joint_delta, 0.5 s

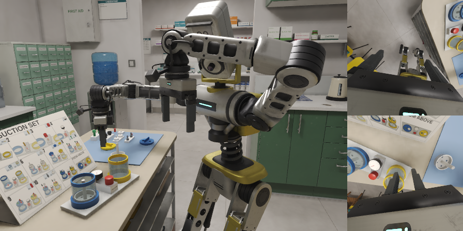R joints 92 55 -84 102 -87 97 69, 446 -254 155, 0 1 -100, -36 -93 -1, 34. L joints 140 44 -109 106 128 -98 59, 361 182 333, 0 0 -100, 0 -100 0, 110. Torso joints 425. Base. Camera 715 728 520, -51 -82 -25, -85 53 -1

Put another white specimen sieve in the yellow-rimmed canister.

R472747516629500496332500 L500500500500500500500500 B500500500
